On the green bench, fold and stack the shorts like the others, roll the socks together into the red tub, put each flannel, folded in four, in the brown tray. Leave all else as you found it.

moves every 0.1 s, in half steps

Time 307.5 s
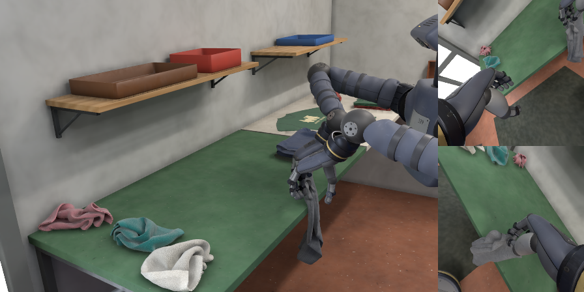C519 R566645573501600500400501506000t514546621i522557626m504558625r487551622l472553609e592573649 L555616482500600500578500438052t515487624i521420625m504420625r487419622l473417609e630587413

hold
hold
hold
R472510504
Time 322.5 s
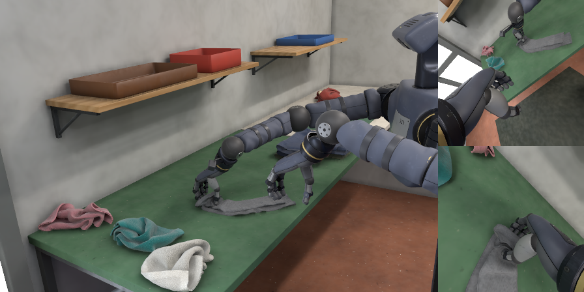C519 R483660570503600498414503550044t515518624i521577625m504578625r487577622l472580609e565604611 L542616482500600500578500438052t515487624i521420625m504420625r487419622l473417609e617586413

R505506497t500503500i500495500m500495500r500495500l500496500
R505506497t500503500i500495500m500495500r500496500l500496500
R505508497i500495500m500495500r500494500l500495500
R505508497t500502500i500495500m500495500l500495500
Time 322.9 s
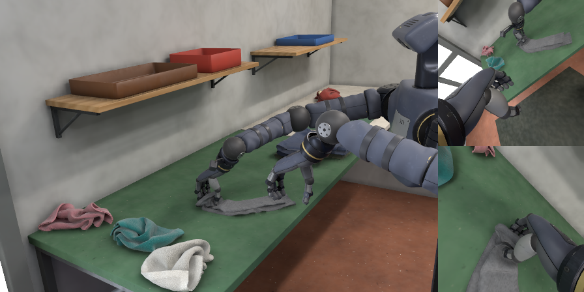C519 R484660570503600498414503551034t515522624i521571625m504572625r487572622l472574609e565604612 L542616482500600500578500438052t515487624i521420625m504420625r487419622l473417609e617586413

R505508497t500502500i500495500m500495500r500494500l500495500
R505508497t500502501i500495500m500495500l500495500
R505508497t500502501i500495500m500495500r500494500l500495500
R505508497t500502501i500495500m500495500l500495500
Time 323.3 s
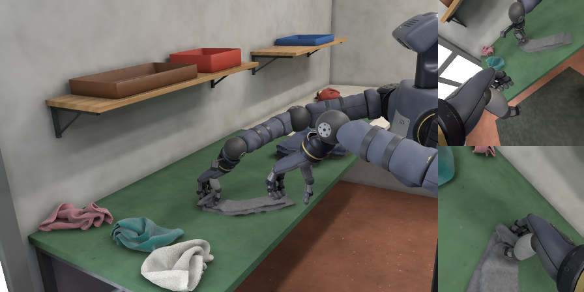C519 R485660569503600498414503551024t515526624i521566625m504566625r487565622l472568609e565604612 L542616482500600500578500438052t515487624i521420625m504420625r487419622l473417609e617586413

R507508497t500503500i500495500m500495500r500494500l500495500
R507510495t500504500i500495500m500495500l500495500
R505510495t500503500i500494500m500495500r500495500l500495500
R505508497t500503501i500494500m500494500l500496500
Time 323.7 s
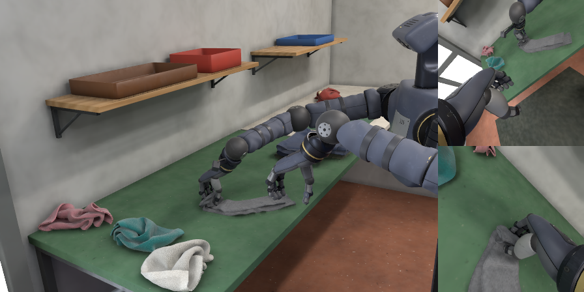C519 R486660569502600498414503551016t515531624i521562626m504562626r487560622l472563609e565605613 L542616482500600500578500438052t515487624i521420625m504420625r487419622l473417609e617586413

R505508497t500503500i500493499m500494499r500494500l500495500
R505508495t500503500i500492499m500493499r500494500l501494500
R505510495t500504500i500492499m500493499r500494500l501494500
Rr500494499l500494500
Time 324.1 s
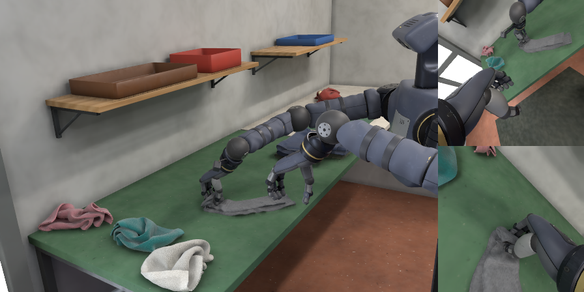C519 R487660568502600498414503551008t515533625i522556626m503556626r487553622l473555609e565605613 L542616482500600500578500438052t515487624i521420625m504420625r487419622l473417609e617586413

R502508498t499500500m501493499r500494499l500495500
Ri499497499m501493499r500495500l500495500
Rm500493499
Rt500506498i499495498m500496498
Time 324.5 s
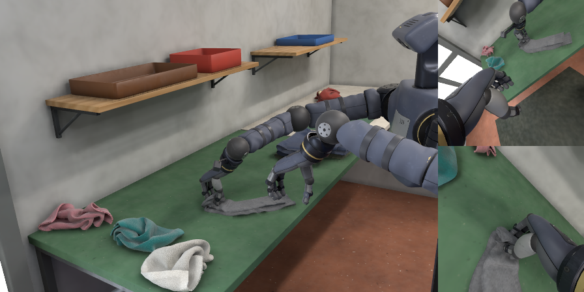C519 R487660568502600498414503551008t515531625i521555626m504552627r487548622l472550609e565605613 L542616482500600500578500438052t515487624i521420625m504420625r487419622l473417609e617586413

Rt502524492i499486495m501493496
Rt504539482i498478490m501489493l500499500
Rt506545475i498474487m501486492
Rt506544475
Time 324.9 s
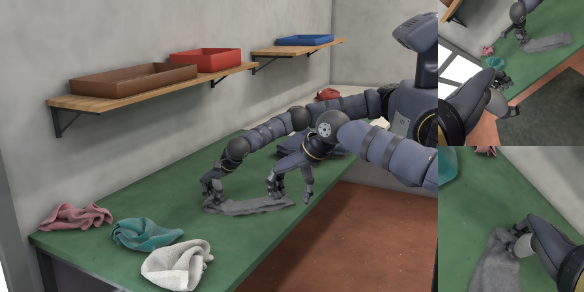C519 R487660568503600498414503551003t516535624i522553626m506553626r487548622l472549609e565605613 L542616482500600500578500438052t515487624i521420625m504420625r487419622l473417609e617586413

Ri497474487
hold
Rt505543475i497473486
R500504498503500503500t505544475m496485492
R503498497506500510500
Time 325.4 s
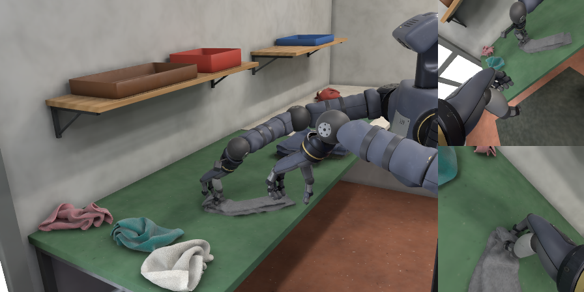C519 R487659568502600499414502551003t517535624i522554626m509553626r487548622l472549609e565605613 L542616483500600500578500438052t515487624i521420625m504420625r487419622l473417609e617586413

R503492497509500516500
R505488497512500519500
R507486495512500519500
R508488494512500519500
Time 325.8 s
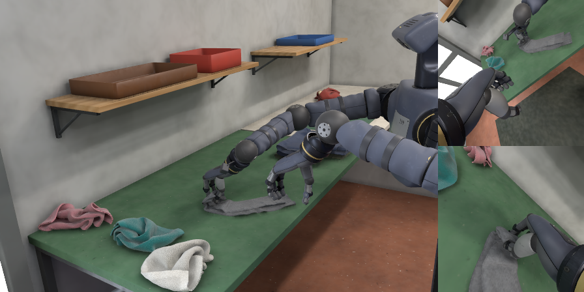C519 R487657568491599505414489550003t517535624i522554626m509553627r487548622l472549609e565604615 L541616482500600500578500438052t515487624i521420625m504420625r487419622l473417609e617586413

R508488494514500521500
R510490490515500524500i496472486m496484491
R514492491515500526500
R517494489515500526500
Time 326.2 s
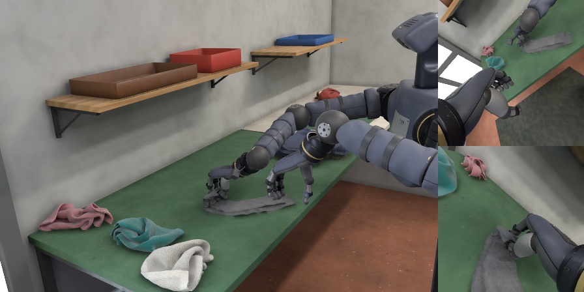C519 R489654566472595516418467548003t517536624i522554627m507553627r487548622l472549609e565604615 L541616482500600500578500438052t515487624i521420625m504420625r487419622l473417609e617586413

R519496490515502526500m498483491e497494487
R519498488517500526500i496471485
R517500489517500526500t505543475
R517506489515500524500i496470485
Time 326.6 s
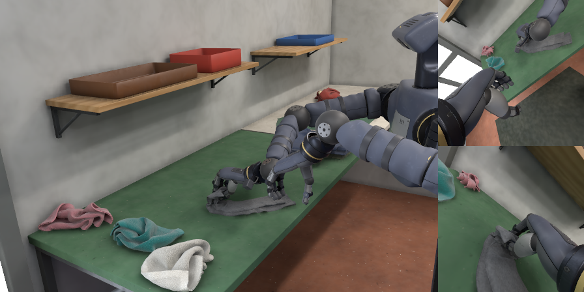C519 R493652565454585527427447543003t517536624i522555627m506554627r487548622l472549609e565605612 L541616482500600500578500438052t515487624i521420625m504420625r487419622l473417609e617586413

R515506489515500524500
R515506489513500523500m500482490
R515506489512500521500t505543475
R514508491512500519500m501481490
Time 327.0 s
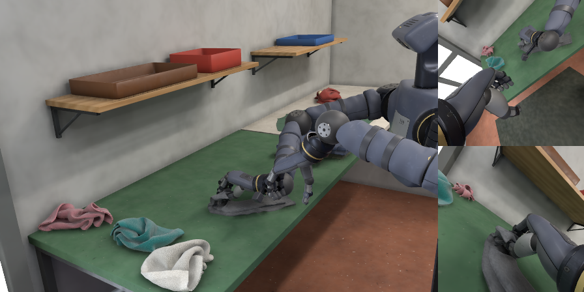C519 R495652563442574534436433538003t516537624i522555627m503554628r487548622l472549609e565608608 L541616482500600500578500438052t515487624i521420625m504420625r487419622l473417609e617586413

R512508492513502517500
R510506492511502517500t506543475i496468484e501504478
R508506494507500514500e500498484
hold
